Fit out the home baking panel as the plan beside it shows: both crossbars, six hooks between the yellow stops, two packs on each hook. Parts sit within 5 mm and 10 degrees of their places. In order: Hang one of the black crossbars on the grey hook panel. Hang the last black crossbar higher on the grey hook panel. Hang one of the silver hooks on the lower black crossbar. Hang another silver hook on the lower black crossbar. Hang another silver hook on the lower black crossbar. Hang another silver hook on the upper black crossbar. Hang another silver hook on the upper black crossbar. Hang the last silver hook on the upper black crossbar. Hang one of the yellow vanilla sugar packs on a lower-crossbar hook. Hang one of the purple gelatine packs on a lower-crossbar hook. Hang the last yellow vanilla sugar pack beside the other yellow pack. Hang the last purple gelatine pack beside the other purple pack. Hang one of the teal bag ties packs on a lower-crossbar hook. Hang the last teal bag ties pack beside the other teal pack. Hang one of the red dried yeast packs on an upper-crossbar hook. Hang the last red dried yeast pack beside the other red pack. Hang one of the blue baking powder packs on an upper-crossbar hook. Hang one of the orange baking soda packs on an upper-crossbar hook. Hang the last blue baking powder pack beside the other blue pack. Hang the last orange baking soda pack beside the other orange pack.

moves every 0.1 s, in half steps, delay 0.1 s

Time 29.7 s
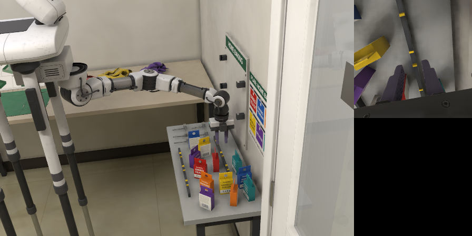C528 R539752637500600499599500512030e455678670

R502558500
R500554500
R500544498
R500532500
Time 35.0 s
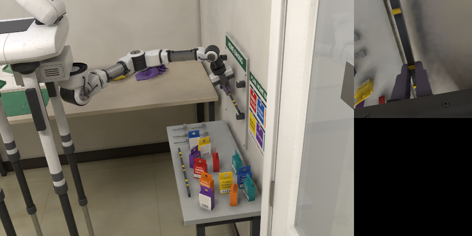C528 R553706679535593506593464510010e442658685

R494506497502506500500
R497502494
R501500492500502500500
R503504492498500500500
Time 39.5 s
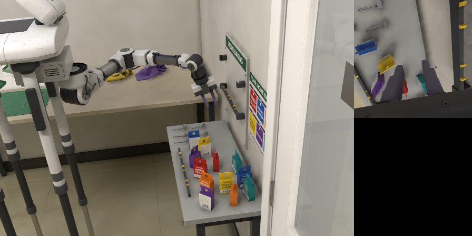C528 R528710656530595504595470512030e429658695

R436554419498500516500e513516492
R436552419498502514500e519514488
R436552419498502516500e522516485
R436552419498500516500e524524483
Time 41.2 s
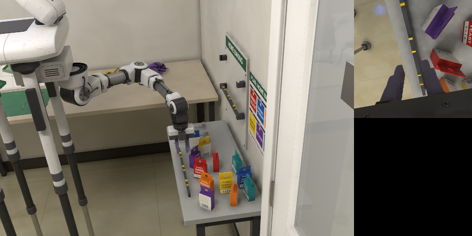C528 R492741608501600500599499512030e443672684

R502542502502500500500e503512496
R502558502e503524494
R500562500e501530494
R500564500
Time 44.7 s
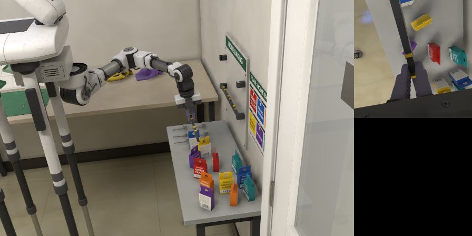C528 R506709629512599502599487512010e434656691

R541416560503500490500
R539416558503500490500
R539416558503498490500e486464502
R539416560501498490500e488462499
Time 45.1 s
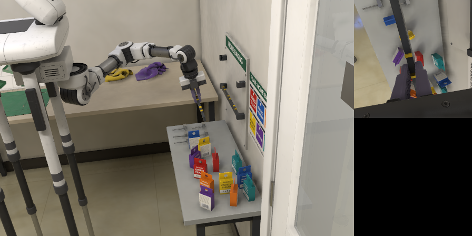C528 R513694640519598503598481511010e430649693

R539414558501500490500e492466497
R541414560501500490500e495468495
R539416558503500490500e499468492
R539416558503500490500e501468490
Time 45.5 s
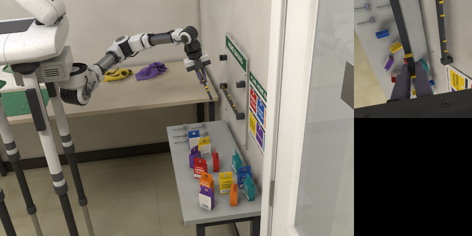C528 R521676652525597503596475512010e428642692

R539416558501500490500e505470487
R539418556501500490500e504472485
R536424552501500490500e508470483
R527440541503500492500
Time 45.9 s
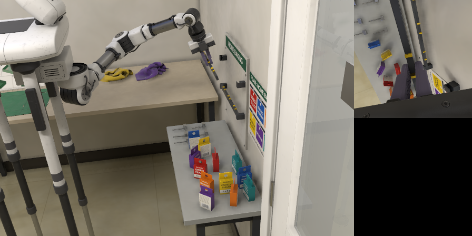C528 R529657665533594504594467511010e429636690

R519458528
R510478513
R503492506500498498500
hold
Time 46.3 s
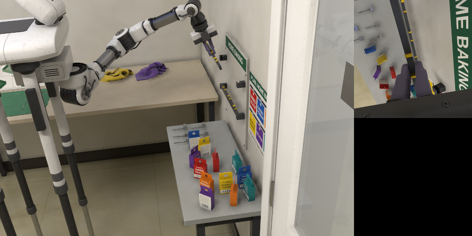C528 R533650671535594505593465511010e431632687

hold
R514508500
R530516502502502500500
R547524504
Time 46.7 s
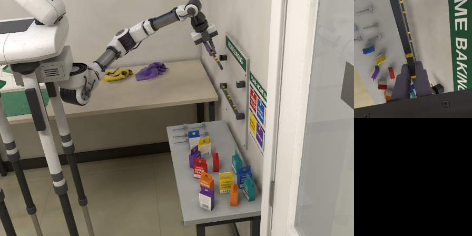C528 R534651671536593505593464511010e431632687

R553526506504500500500
R555528506
R555526506504500498500e537508469
R549528506e535508472
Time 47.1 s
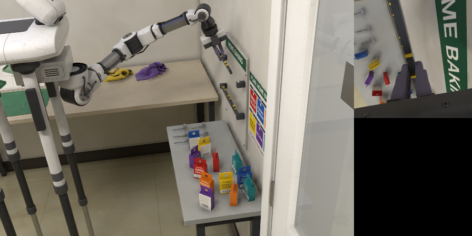C528 R545657672535593506593464510010e440635682

R543530505504500500500e531510472
R531530504e522514481
R516526502e509512495
R506520501
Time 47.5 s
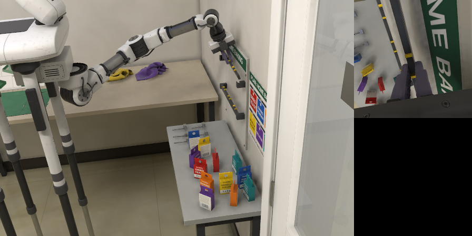C528 R553663673535593508593464509010e446638676

R500514500
R498512500
R498510500
R496508500502504500500
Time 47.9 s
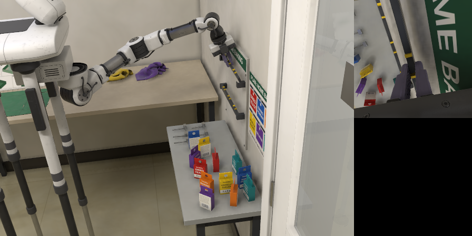C528 R553666673536593507593464510010e446639677

R494504499504506500500
R495502495
R499502490500500500500
R501504492498500500500
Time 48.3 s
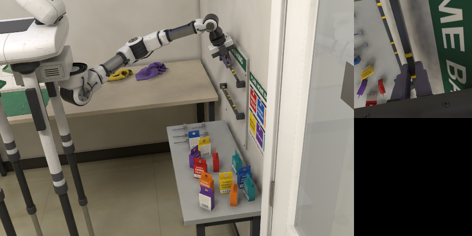C528 R553667673536593508593463508010e445640678

R502506496494500501500
R498508496492498503500
R494510497495496505500
R496510498496496504500
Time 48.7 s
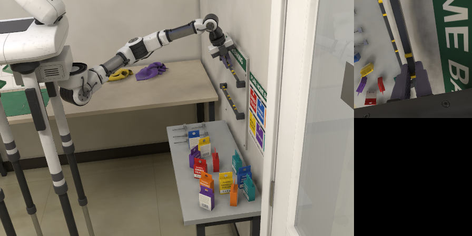C528 R552668673535593506593464510010e445641678

R498508498498498504500
R500506500499500506500
R502506502499502508500
hold
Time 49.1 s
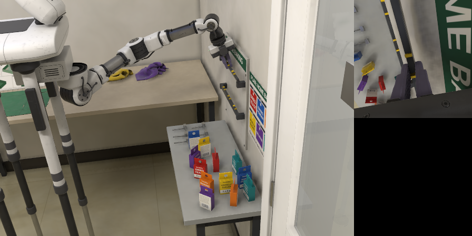C528 R552668673533594505594467511010e446641678

hold
hold
R500500500
hold
hold
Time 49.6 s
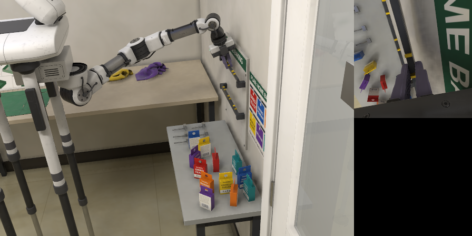C528 R552668673531595505594468511010e447641676

hold
R500502502500500500510
hold
hold
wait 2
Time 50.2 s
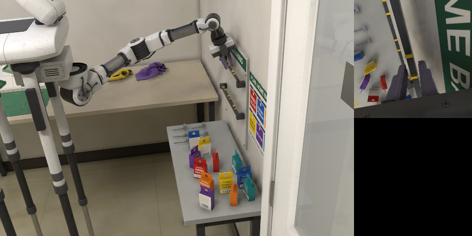C528 R552668673531595505594468511020e447641676

hold
R502498500500500498500
R506498499499500492500
R508498501499500488500
R506498503500500486500
R506498501501500488500
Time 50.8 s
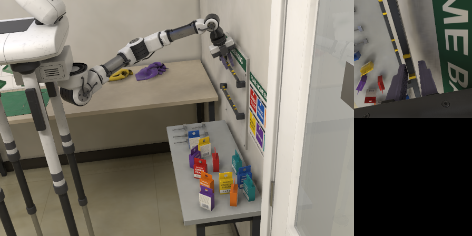C528 R553668673536593505593464511020e446641678

R506500499501500490500
hold
hold
hold
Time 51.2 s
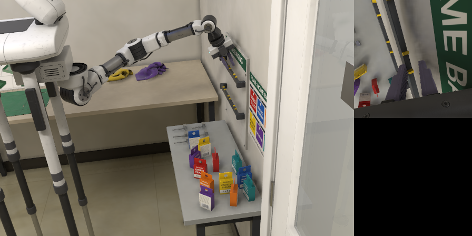C528 R554668673542591505590458511020e443643681

hold
R494482499
R481462496
R461450497
R447456498500502498510e457476529
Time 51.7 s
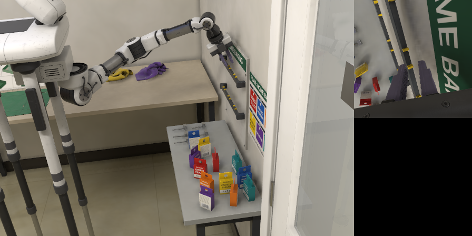C528 R551663672542591505590458511020e443641681

R450486500504510498500
R458522505508516497500
R461556509511524495500
R459574515515530492500
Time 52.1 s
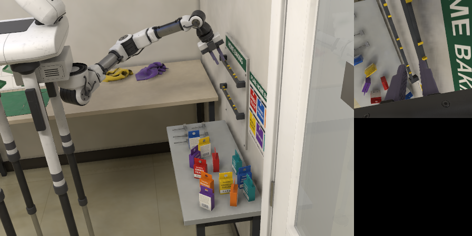C528 R542662673544589506589455502029e433640688

R456584517517532492500e437552550
R456586515517534492500e435550544
R457586515517534492500e430554541
R457584515519532492500e434556534
